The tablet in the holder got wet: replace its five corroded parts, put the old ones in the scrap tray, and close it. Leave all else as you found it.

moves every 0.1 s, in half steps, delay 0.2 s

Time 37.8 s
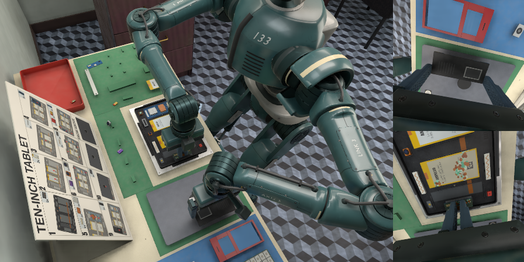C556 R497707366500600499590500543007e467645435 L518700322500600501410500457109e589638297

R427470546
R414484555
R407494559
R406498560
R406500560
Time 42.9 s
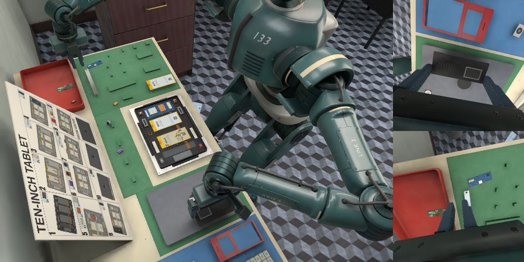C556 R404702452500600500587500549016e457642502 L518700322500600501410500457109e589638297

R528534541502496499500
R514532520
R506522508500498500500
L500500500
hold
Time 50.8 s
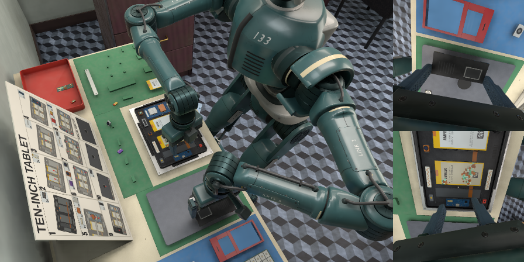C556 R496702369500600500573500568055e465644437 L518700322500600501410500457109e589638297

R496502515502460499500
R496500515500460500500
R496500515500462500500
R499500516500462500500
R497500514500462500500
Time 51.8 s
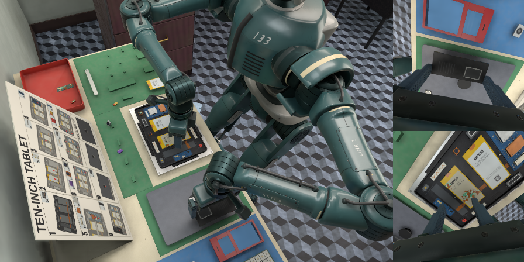C556 R495702377500600500510500600055e461643444 L518700322500600501410500457109e589638297

R497500517500460500500
R496502515502462499500
R496504515502462499500
R497510514500464500500
R498522511500472500500
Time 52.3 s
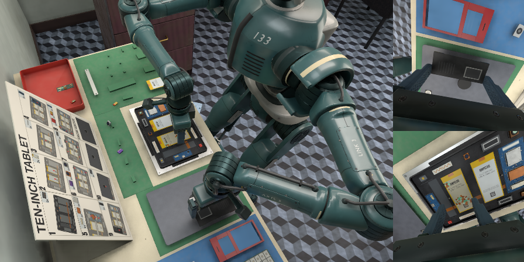C556 R494703381500600500474500597055e460642448 L518700322500600501410500457109e589638297

R498530508500482500500
R499522503
R501508502500498500500
hold
R500500500
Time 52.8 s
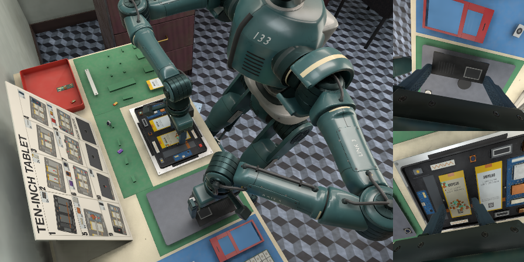C556 R494708383500600500457500590055e459645450 L518700322500600501410500457109e589638297

hold
R500506500
R500510500
R500512500501500502500
R499512498
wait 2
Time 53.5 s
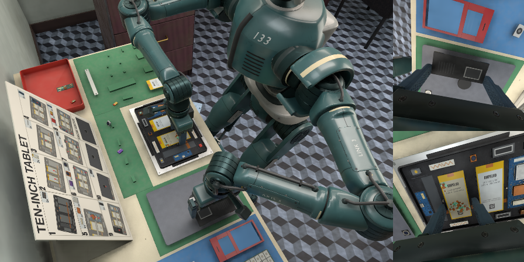C556 R494709383500600500457500590055e459646450 L518700322500600501410500457109e589638297

hold
R502500499499500498482
R503502501
hold
hold
R501500502500500500500
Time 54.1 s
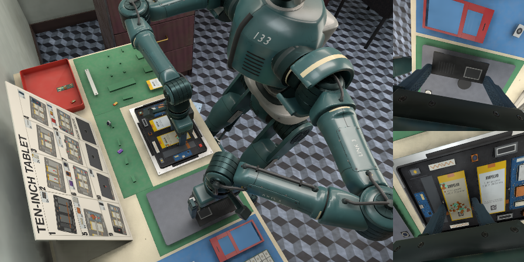C556 R494710383500600500457500590055e459646450 L518700322500600501410500457109e589638297

hold
hold
hold
hold
R505500494
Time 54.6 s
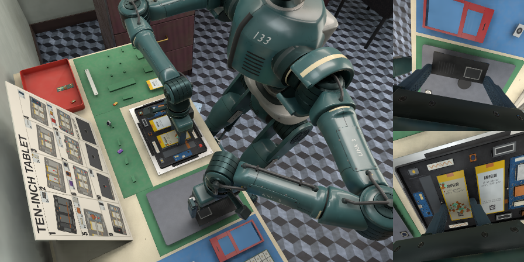C556 R494710384500600500457500590047e459646450 L518700322500600501410500457109e589638297

R510500493
R508500497
R508500497
R508498497
R506496498
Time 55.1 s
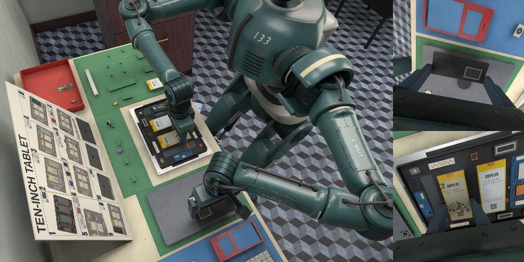C556 R494710383500600500457500590047e459646449 L518700322500600501410500457109e589638297

hold
hold
hold
R496496501
R491492501
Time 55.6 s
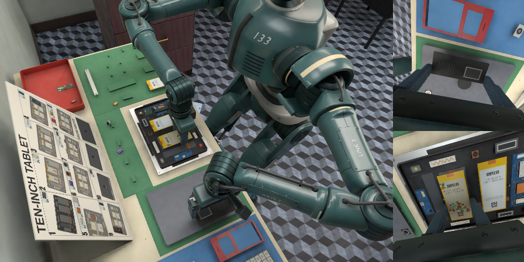C556 R495710383500600500457500590047e459646449 L518700322500600501410500457109e589638297

R489476502
R487460506500502500500
R473452517
R452454529500504500500
R429466542500504500500
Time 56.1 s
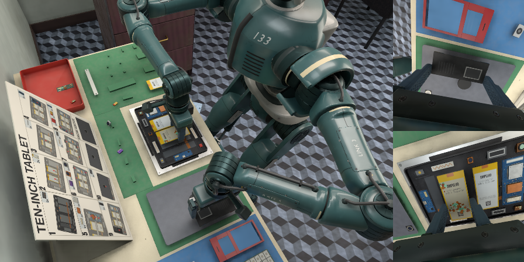C556 R493704384500600500458500591047e459643451 L518700322500600501410500457109e589638297

R413480550500506500500
R405494553501506502500
R402500555501508502500
R401502557
R402500555500506500500
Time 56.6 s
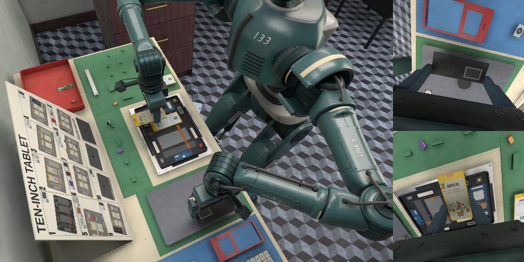C556 R472698396500600500462500592047e454639468 L518700322500600501410500457109e589638297

R401500557500508500500
R402500555501508502500
R401500557501506502500
R401500557500506500500
R400500559500508500500e503494532
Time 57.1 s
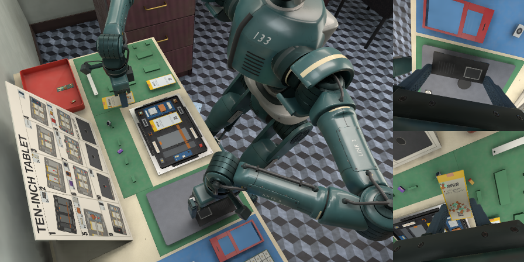C556 R446698411500600500468500595047e454640485 L518700322500600501410500457109e589638297

R402500558501508502500
R401498557501506502500
R402498558501506502500
R402500558500506500500
R402502558500508500500
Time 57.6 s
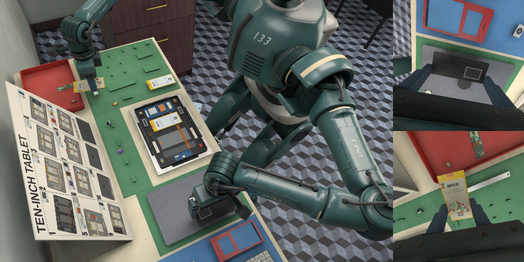C556 R419698426500600500474500596047e455639492 L518700322500600501410500457109e589638297

R404504554501506502500
R407504552501506502500
R415510546501506502500
R425518540501506502500
R448528526
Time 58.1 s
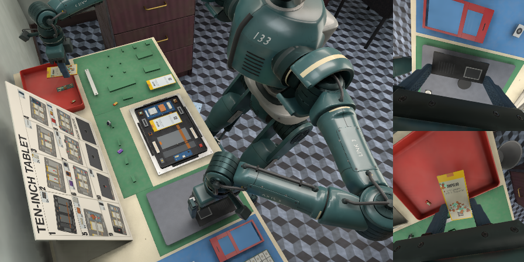C556 R394698441501600500480500598047e454640487 L518700322500600501410500457109e589638297

R472534512
R488524504
hold
hold
hold
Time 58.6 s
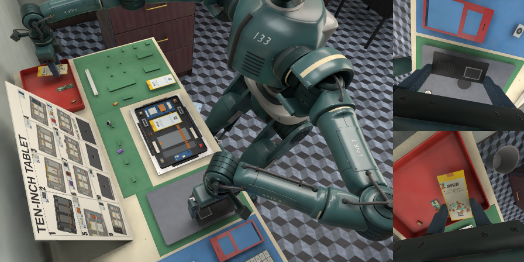C556 R384705447500600500482500598047e454644474 L518700322500600501410500457109e589638297

R501516497
R501532494498502501500
R501536494
R500528500
R500520500
R500514500500500500514
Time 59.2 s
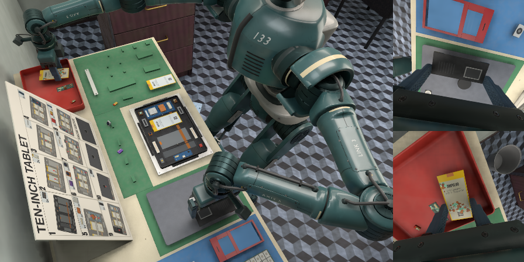C556 R384710446500600500482500598047e454646473 L518700322500600501410500457109e589638297

R500506500500500500506
R500502500
hold
hold
hold
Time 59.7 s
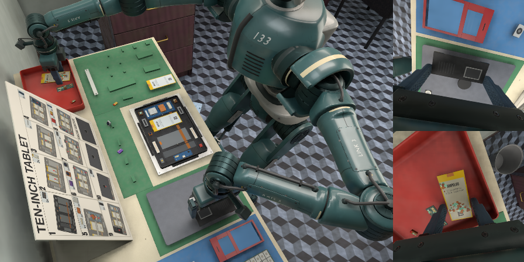C556 R384713446500600500482500598053e454648472 L518700322500600501410500457109e589638297

R500490500
R500480500
R500474500
R500474500
R500472500
R504472499500500500505
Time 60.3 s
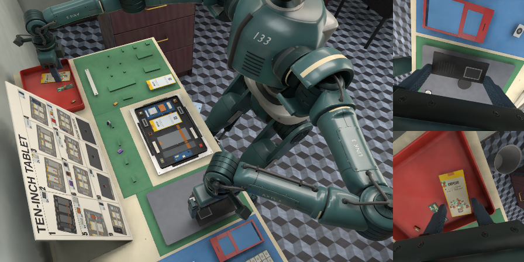C556 R384709446500600500482500598053e454646474 L518700322500600501410500457109e589638297

R522468500500498500500
R540466499500496500500
R564474502500494500500
R582484499500494500500
R599492499501492497500
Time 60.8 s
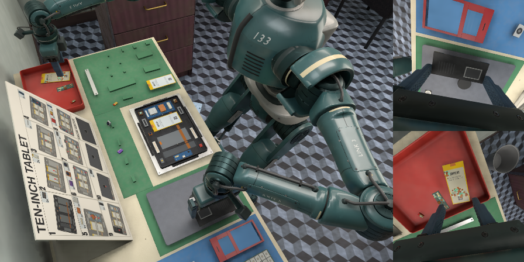C556 R390701446499600500481500598058e454642484 L518700322500600501410500457109e589638297

R607498499501492497500
R611500499499492498500e523490572
R613500498499492498500
R615500498501490497500
R615502498501490497500
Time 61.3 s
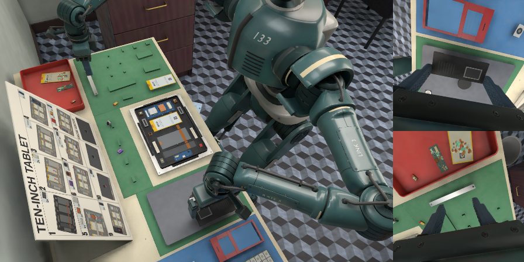C556 R416699445499600500474500596058e459640506 L518700322500600501410500457109e589638297

R613504498501492497500
R613502498499492498500
R614502499499490498500
R614502499501490497500
R610502497501492497500
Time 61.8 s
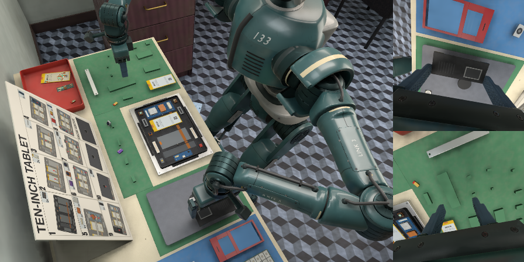C556 R446699445499600500466500594058e464639517 L518700322500600501410500457109e589638297

R607504497501492497500e500498500
R598514498499492498500
R585524497500492500500
R559532498
R532536497
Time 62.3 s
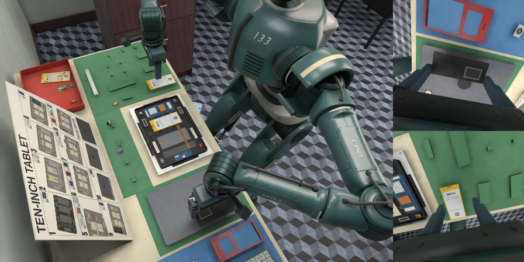C556 R474701445499600500459500591058e466640520 L518700322500600501410500457109e589638297

R512526499
R504510499
hold
R500500500
hold
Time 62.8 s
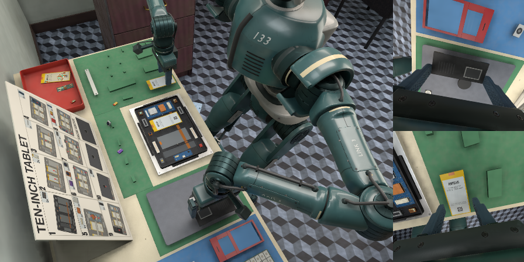C556 R480707444499600500458500591058e465643518 L518700322500600501410500457109e589638297

R500506500
R500514500501502497500
R499518498
R499516498
R500512500
R500508500
